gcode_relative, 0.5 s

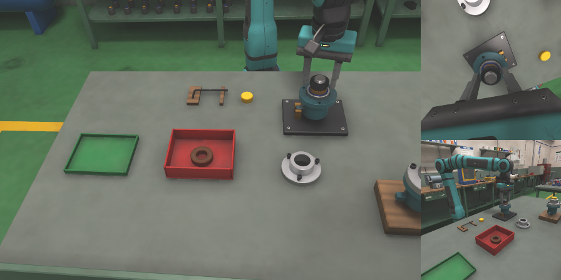R 475 149 121, 0 0 -100, -19 -98 0, 49. Camera 1178 55 662, -67 -16 -73, -16 98 -7

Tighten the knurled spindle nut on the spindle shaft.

G91 G1 X0.2 Y0.3 Z0.0 A0.2 B0.0 C7.8 S29.9
